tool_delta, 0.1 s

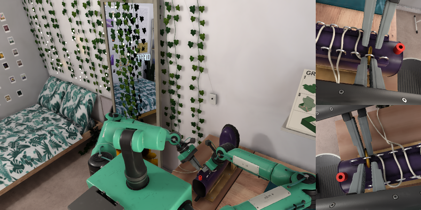R 165 985 947, -40 85 34, 68 3 73, 13. L 131 1003 976, 57 68 -47, -64 1 -77, 6. Base. Camera 1903, -5 51 86, 100 10 0

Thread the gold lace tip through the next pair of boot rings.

R501501510499500494500 L500500500500500500494 B500500500
